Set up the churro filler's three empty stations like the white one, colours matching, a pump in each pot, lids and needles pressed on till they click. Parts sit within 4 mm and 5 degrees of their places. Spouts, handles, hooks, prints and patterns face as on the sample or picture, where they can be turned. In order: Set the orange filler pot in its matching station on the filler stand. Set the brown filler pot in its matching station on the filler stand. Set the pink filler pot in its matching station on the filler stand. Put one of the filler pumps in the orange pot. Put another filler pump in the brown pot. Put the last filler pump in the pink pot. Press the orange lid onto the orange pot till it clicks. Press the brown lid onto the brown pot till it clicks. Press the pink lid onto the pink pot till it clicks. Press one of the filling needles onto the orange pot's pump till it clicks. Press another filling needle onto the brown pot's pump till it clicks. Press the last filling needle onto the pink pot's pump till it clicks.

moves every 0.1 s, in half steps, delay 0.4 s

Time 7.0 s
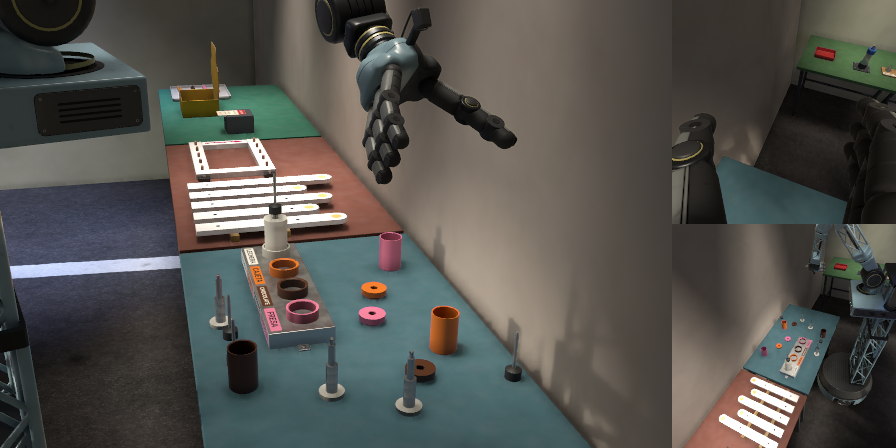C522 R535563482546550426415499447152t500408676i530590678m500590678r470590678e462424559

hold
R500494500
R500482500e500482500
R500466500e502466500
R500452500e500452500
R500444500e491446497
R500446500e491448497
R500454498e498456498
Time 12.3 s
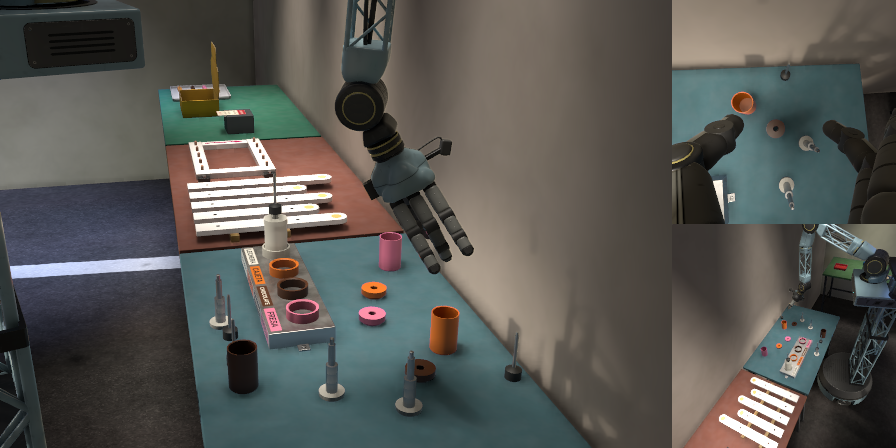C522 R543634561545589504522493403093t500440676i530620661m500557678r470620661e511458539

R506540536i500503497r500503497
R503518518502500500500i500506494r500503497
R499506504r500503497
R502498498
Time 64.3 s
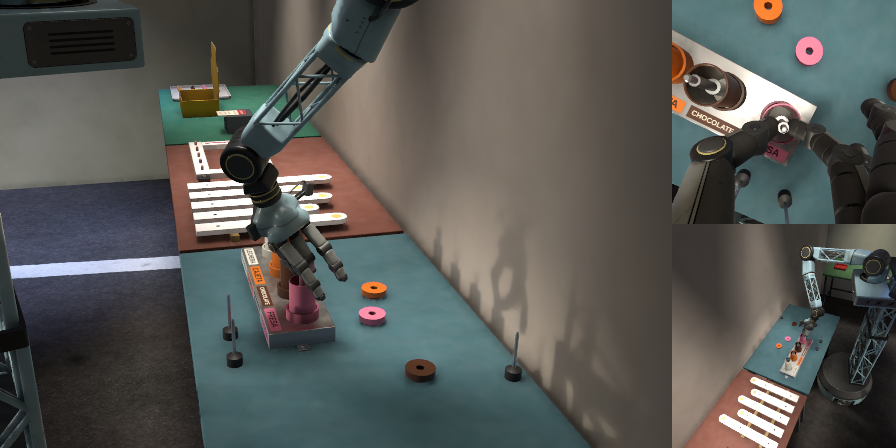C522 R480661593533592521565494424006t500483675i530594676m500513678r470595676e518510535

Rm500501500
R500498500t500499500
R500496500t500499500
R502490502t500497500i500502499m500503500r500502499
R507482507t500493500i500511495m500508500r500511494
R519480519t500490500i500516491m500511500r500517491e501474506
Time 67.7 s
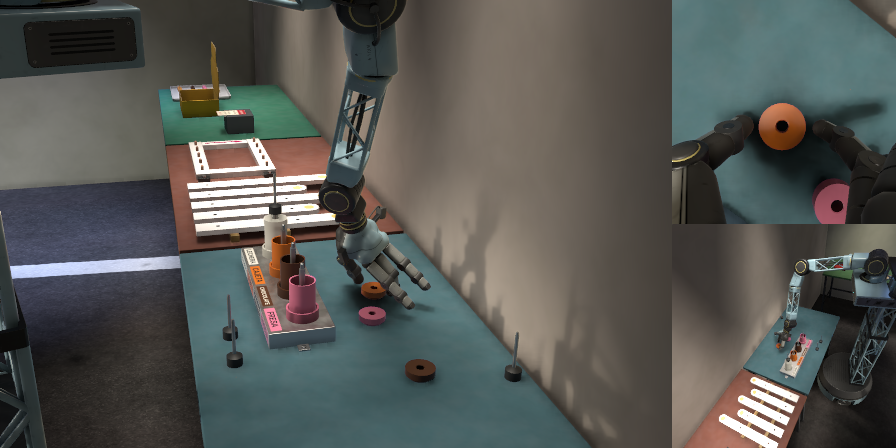C522 R519691636527592530577498436066t500454676i530625656m500543678r470624657e508524565

Rt500506500m500494500
Rt500506500m500494500
R498498500t500509498i500497503m500486496r500499501
R494488499t500518495i500493506m500471490r500495504
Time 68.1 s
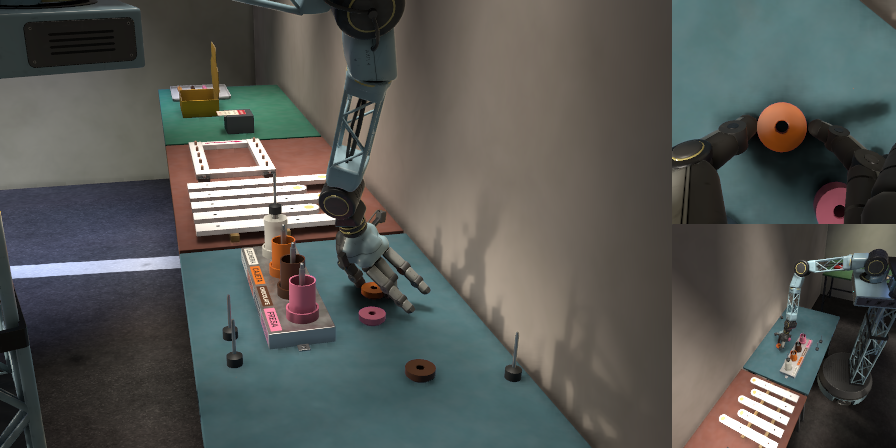C522 R519691636527592530577498436055t500459676i530625656m500537678r470624657e508525565

R487472496t500526491i500493506m500459483r500492507
R475454494500498500500i500492506m500461485r500492506
R459442495500494500500t500527491i500492506m500460484r500492506
R443430499500488500500i500492506r500492506e511440494
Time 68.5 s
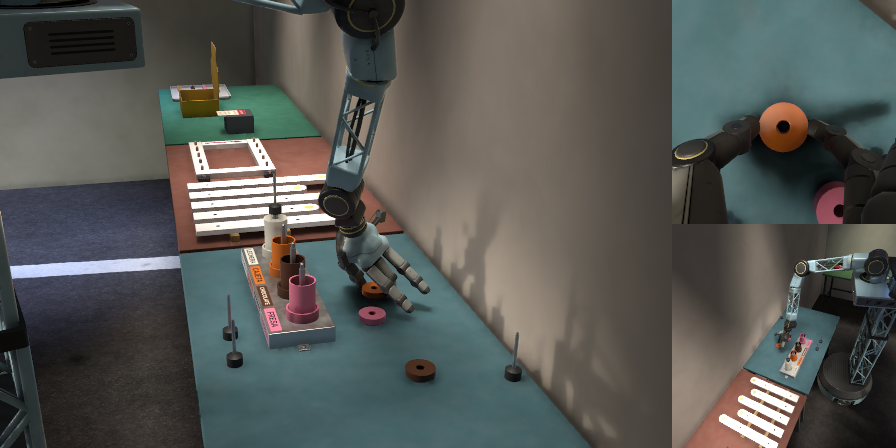C522 R518691636527592530577498436050t500461676i530623659m500535678r470623659e509524565

R432422503500484500500i500492505r500492505e508434499
R428420504500480500500i500492505r500492505e505432503
R426420504500478500500i500492505r500493504e501426508
R426422504500478500500i500492505r500492504
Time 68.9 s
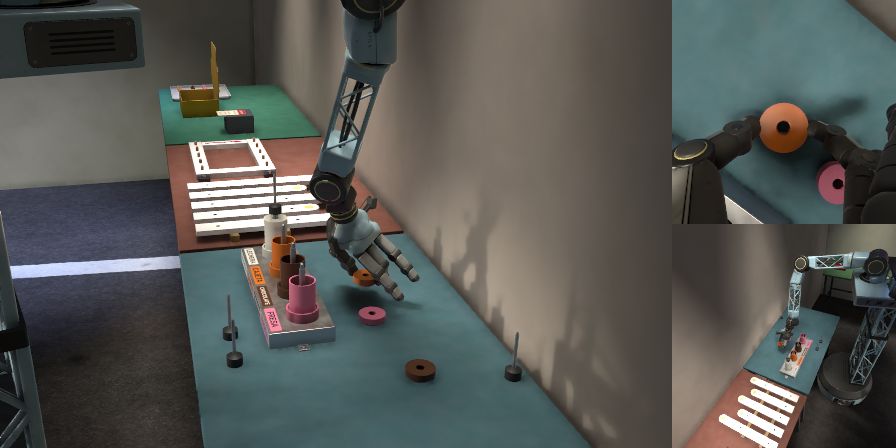C522 R511679635526591531580498440049t500462676i530613666m500535678r470613666e511514563

R426420506500478502500i500492505r500493504e494426513
R430426505500482502500i500494503r500493503e492434513
R438434504498486500500r500494503e492444511
R452450504498490500500e492456511
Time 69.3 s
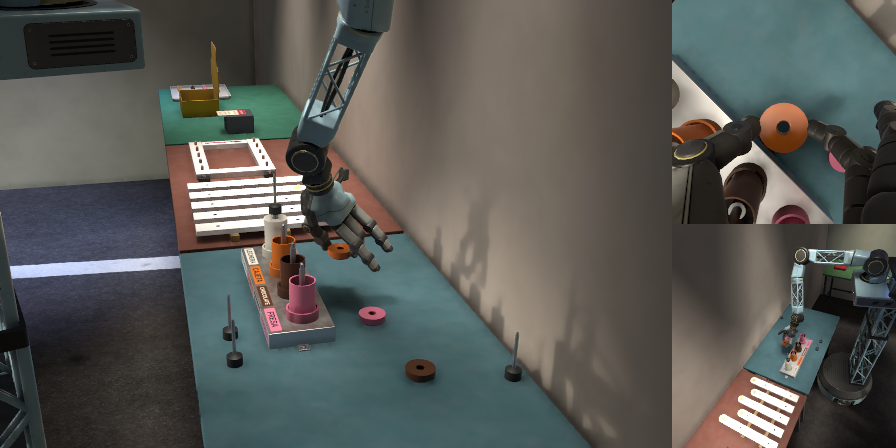C522 R495663636522591534587497452049t500462676i530604672m500535678r470604672e511499564

R466464503i500498501r500497501e492468511
R482482503e497482505
R494494499e498494502
Re500498500
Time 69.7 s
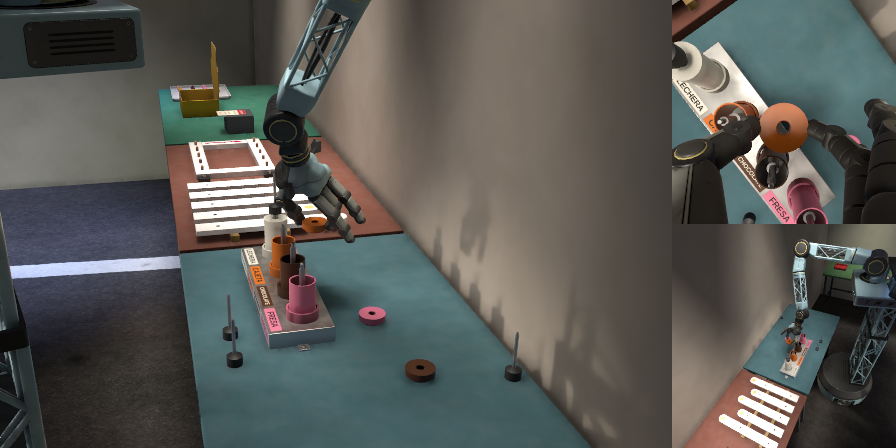C522 R482649637518591536592497462049t500462676i530597675m500535678r470596676e510488567

hold
R498500502
R484500511
R467502520
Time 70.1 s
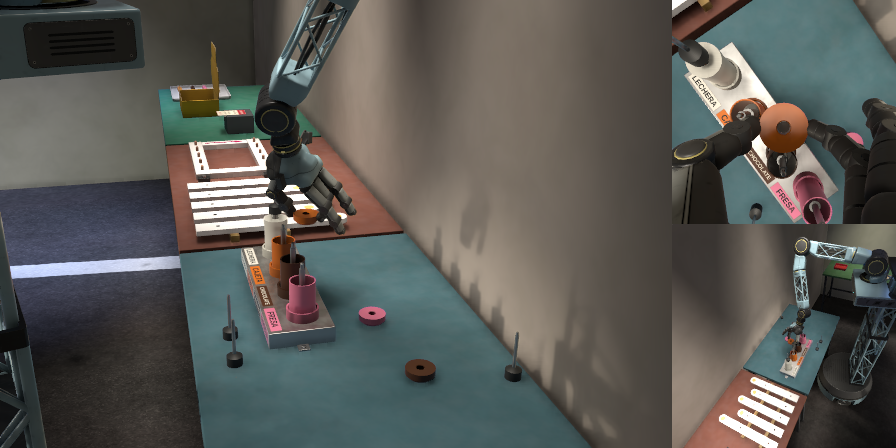C522 R480647637518592536592497462049t500462676i530596676m500535678r470594676e509485567

R450502528
R443506534
R450514528e485530535
R463524520e492534524
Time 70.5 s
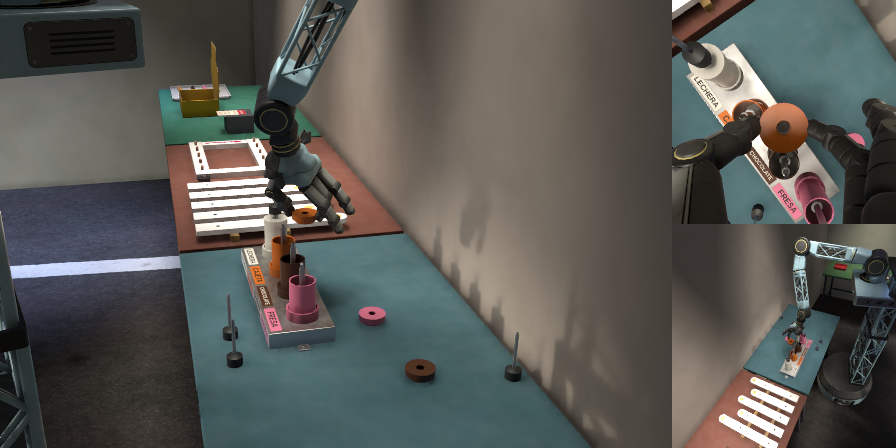C522 R476647640518592536592497462049t500462676i530596676m500535678r470594676e508486570

R482524511
R493522505
R498526500
R500528498
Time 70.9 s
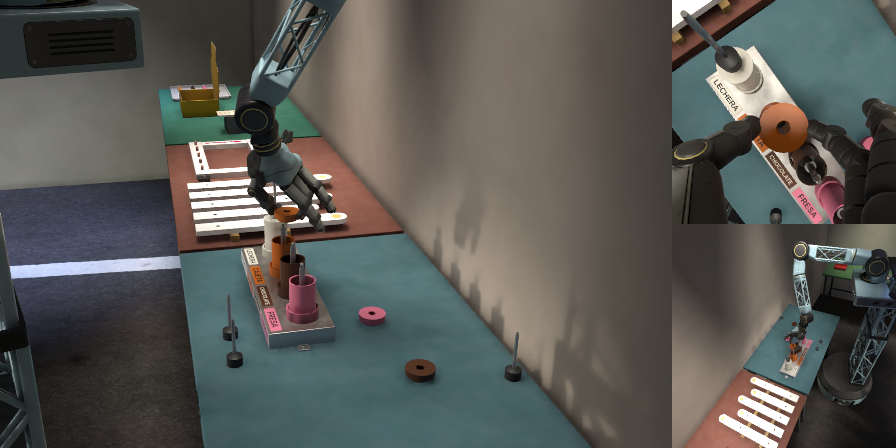C522 R467651645518592536592497462049t500462676i530596676m500535678r470594676e505491578

R500534498
R500536500
R500534500
R500530498e501534496
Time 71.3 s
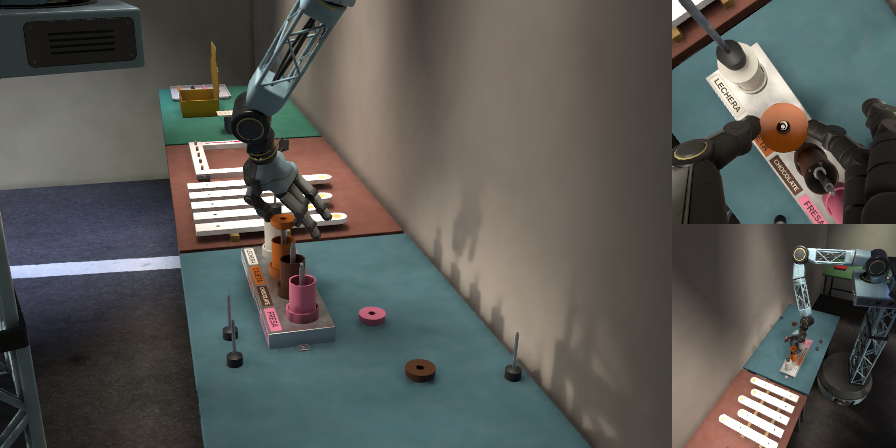C522 R466656645518592536592497462049t500462676i530596676m500535678r470594676e504496579

R500526498e505528491
R500524500
R500522500
R502528498500500500500
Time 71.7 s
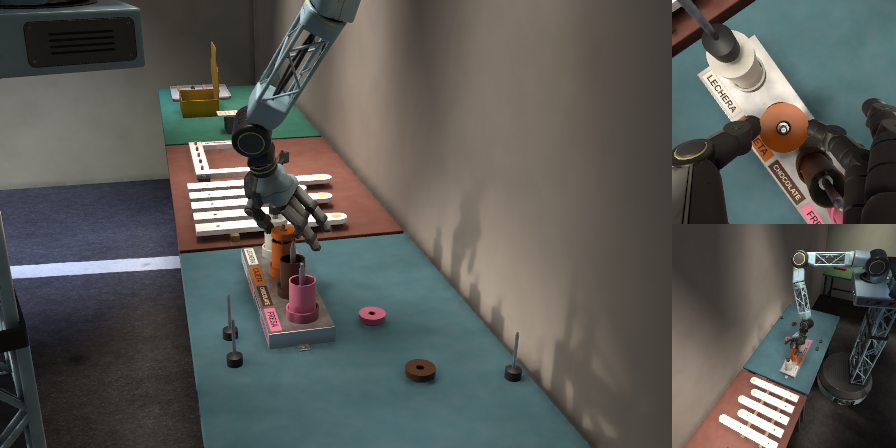C522 R466662645518592536592497462049t500462676i530596676m500535678r470594676e504503580

R502526498
hold
hold
hold
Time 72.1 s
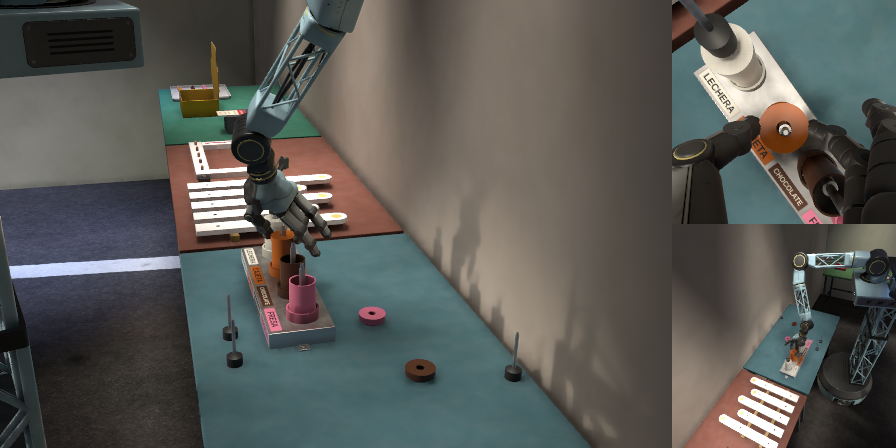C522 R466665646518591537592498462049t500463675i530596676m500535677r470594676e504506579

R502514498t500513497m500479495
R502506498t500499500m500499500
R502502498m500500501
R500498498
R500498498t500501500m500501500
